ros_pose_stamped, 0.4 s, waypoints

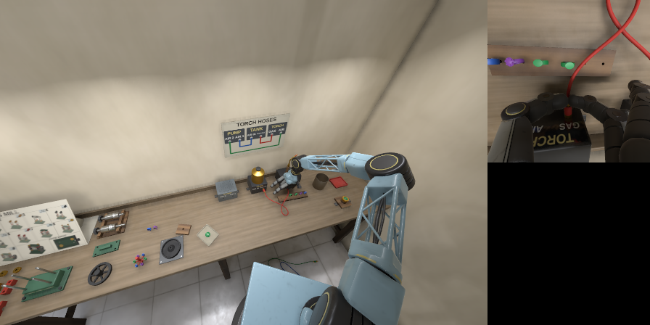R 797 105 842, -1 11 -99, -45 89 10, 0, tips 0 -13 159, 30 110 168, 0 8 162, -30 110 168. Base. Head 15 45. Camera 16 224 1829, 68 19 -71, 27 -96 0
pose: {position: {x: 0.7975, y: 0.1050, z: 0.8419}, orientation: {x: -0.233, y: 0.971, z: 0.054, w: 0.006}}
gripper: {position: 0.0000}
thumb: {thumb_x: 0.0000, thumb_y: -0.0129, thumb_z: 0.1593}
index: {index_x: 0.0303, index_y: 0.1104, index_z: 0.1677}
middle: {middle_x: 0.0000, middle_y: 0.0082, middle_z: 0.1616}
ring: {ring_x: -0.0303, ring_y: 0.1104, ring_z: 0.1682}
base: {forward: 0.0000, left: 0.0000, turn_left: 0.000}
head: {pan: 0.269, tilt: 0.785}

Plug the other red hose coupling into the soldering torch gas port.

pose: {position: {x: 0.7976, y: 0.1050, z: 0.8428}, orientation: {x: -0.233, y: 0.971, z: 0.054, w: 0.010}}
thumb: {thumb_x: 0.0000, thumb_y: 0.0002, thumb_z: 0.1503}
index: {index_x: 0.0303, index_y: 0.1071, index_z: 0.1698}
middle: {middle_x: 0.0000, middle_y: -0.0118, middle_z: 0.1476}
ring: {ring_x: -0.0303, ring_y: 0.1074, ring_z: 0.1695}
base: {forward: 0.0006, left: 0.0000, turn_left: 0.001}
